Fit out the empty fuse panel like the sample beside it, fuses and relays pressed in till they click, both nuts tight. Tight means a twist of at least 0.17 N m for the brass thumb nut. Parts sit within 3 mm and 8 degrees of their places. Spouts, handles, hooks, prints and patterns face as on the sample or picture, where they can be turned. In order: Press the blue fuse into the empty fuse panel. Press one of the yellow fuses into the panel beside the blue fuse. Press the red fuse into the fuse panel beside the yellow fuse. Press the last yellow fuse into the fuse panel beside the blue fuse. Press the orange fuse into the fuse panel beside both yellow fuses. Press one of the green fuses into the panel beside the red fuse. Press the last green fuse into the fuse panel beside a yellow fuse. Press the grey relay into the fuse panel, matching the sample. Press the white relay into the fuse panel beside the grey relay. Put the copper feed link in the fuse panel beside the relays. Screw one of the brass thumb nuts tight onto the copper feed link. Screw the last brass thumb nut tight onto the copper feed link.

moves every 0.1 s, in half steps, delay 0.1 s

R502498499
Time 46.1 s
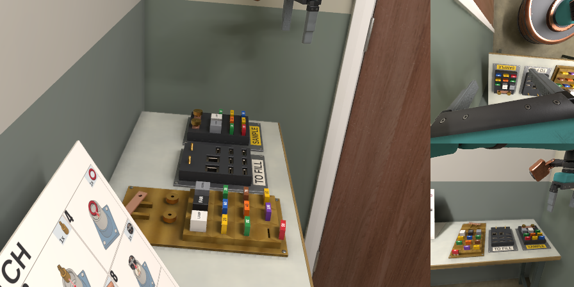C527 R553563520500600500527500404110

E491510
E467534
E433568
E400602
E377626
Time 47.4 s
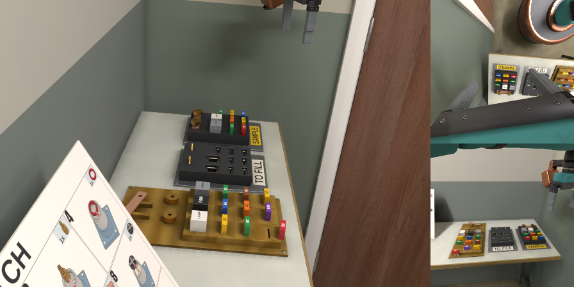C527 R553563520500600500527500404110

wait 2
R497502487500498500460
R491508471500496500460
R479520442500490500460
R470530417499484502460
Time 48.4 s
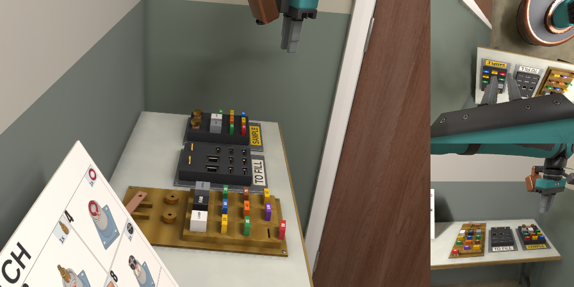C527 R546569504500600500538500407019

R453548379500450500500
R455548379499448502500
R454550380499446502500
R453550379499444502500
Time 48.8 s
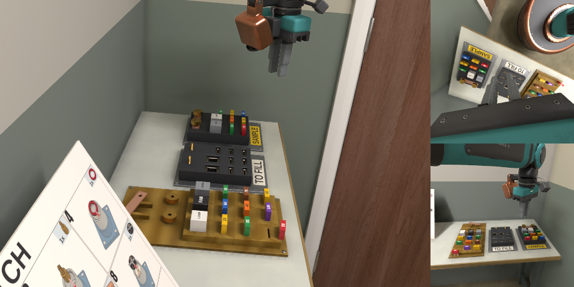C527 R538578485501600501560500420019

R454552380499444502500
R453552378499442501500
R454554379498442501500
R453556381498444501500
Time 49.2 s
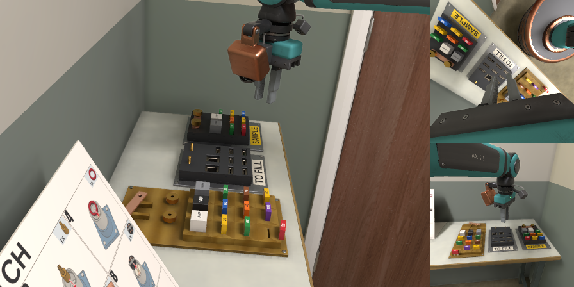C527 R531586466500600501582500442019

R454556383498446501500
R454558382498450501500
R453560383498454501500
R455562384498460501500
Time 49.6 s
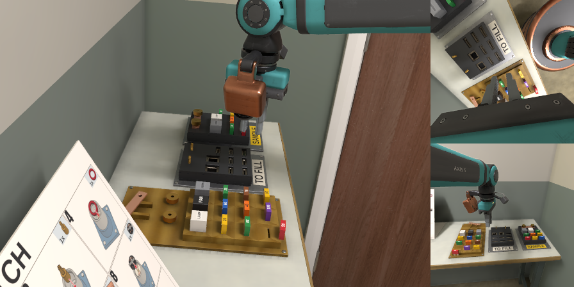C527 R523595447500600501595500470019

R456562391498466500500
R460562400498474500500
R468554422498482502500
R478542444498488502500
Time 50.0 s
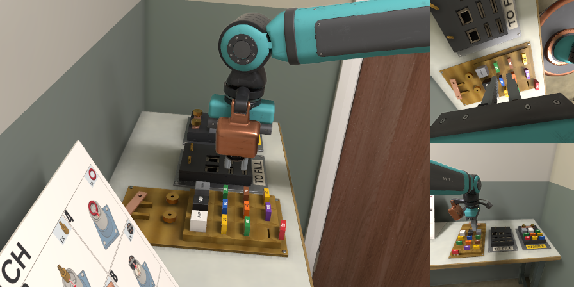C527 R516606429501600501599500489019

R490524471
hold
R500502496
hold
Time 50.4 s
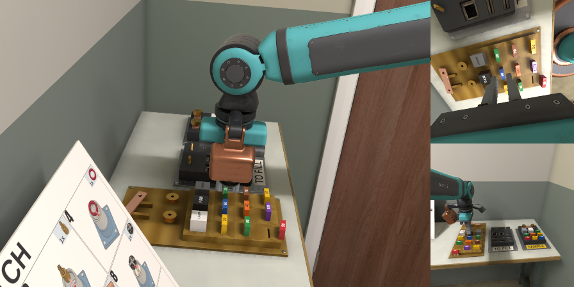C527 R513611422500600500600500495019

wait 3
R504496500
hold
hold
R500512500
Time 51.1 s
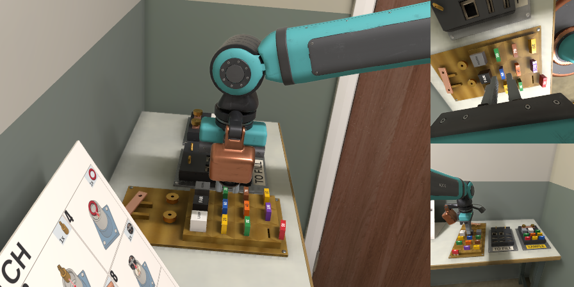C527 R513611422500600500600500495019

R498528498
R498540498
R500542498
R502534500
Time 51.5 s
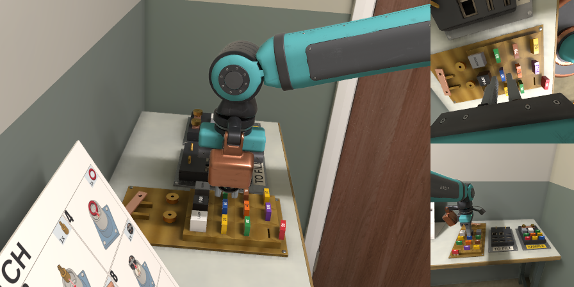C527 R513615422500600500600500495019

R502526500
R502514500500500500500
hold
R502500500
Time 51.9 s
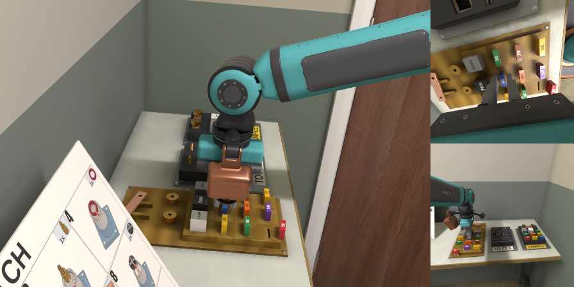C527 R513620422500600500600500495019

R502498500500500500481
hold
hold
hold
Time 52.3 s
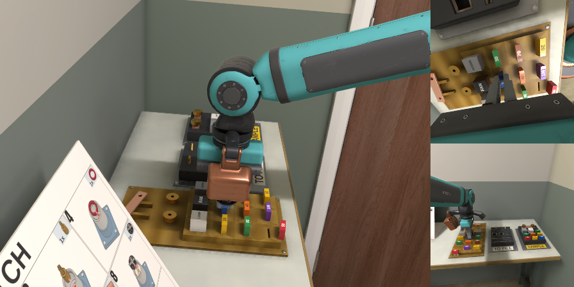C527 R513620422500600500600500495008

R502494500
R502476500
R502454502
R505428514
R508418532
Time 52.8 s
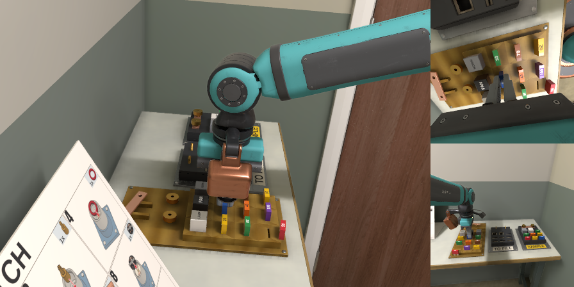C527 R513618422500600500600500495008

R518432565
R525458599
R531482627
R533494640
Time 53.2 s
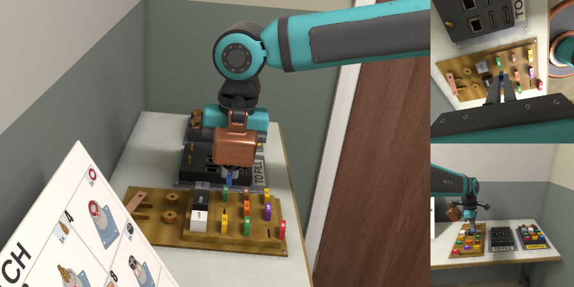C527 R514607430500600499600500495008

R536498644
R536500646
R538498648
R536500644
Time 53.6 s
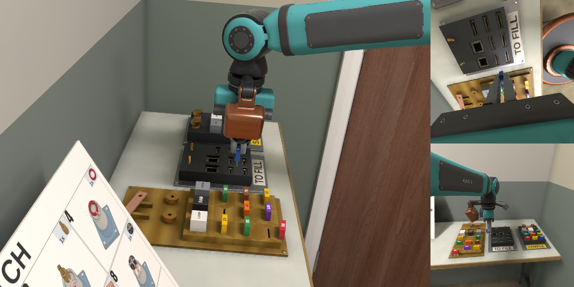C527 R519606453500600499600500495008

R533506626
R526512603
R518524567
R510532536
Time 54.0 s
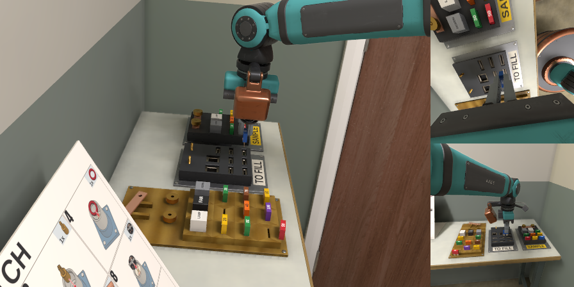C527 R524607474500600499600500495008

R505528512
hold
hold
hold
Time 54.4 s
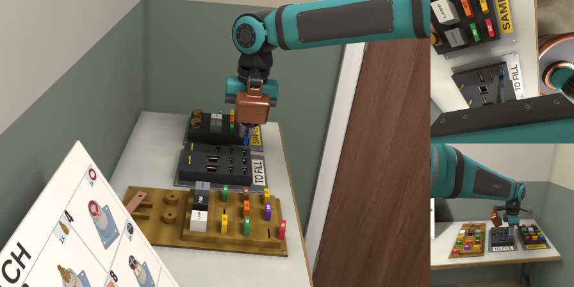C527 R525612478500600500600500495008

hold
R502508500
R500518500
R500526500
R500526500
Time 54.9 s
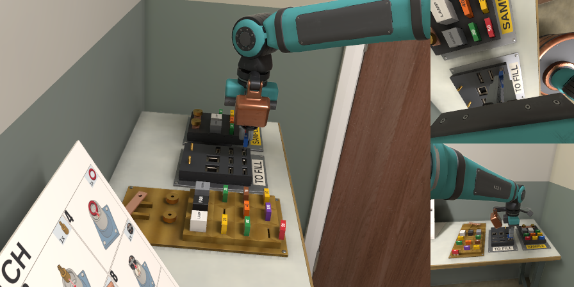C527 R525614479500600500600500495008

R502524498
R504522498
R502522498
R502526500
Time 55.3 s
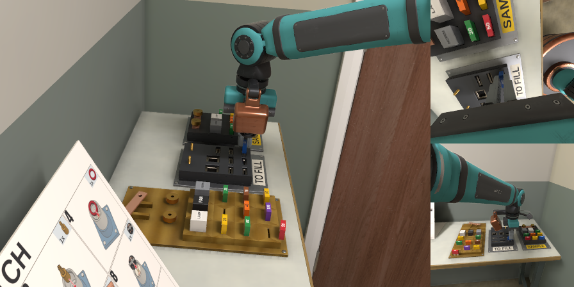C527 R525618478500600500600500495008

R502526500
R502530500
hold
R502524500
hold
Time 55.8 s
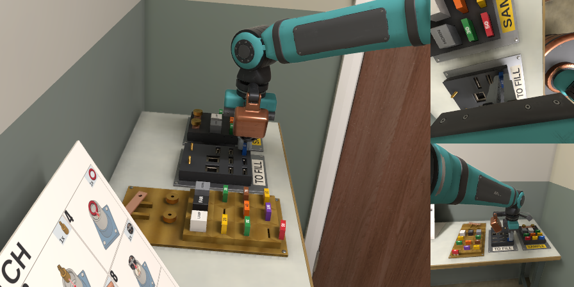C527 R525619478500600500600500495008

hold
R502510500
R502500500500500500510
R502498500
R502494500
hold
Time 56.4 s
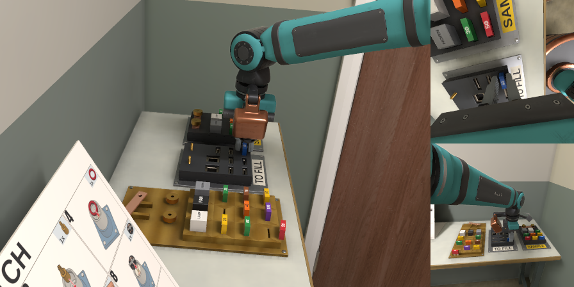C527 R525620479500600500600500495018

R502490498
R502476498
R502460494
R499456474
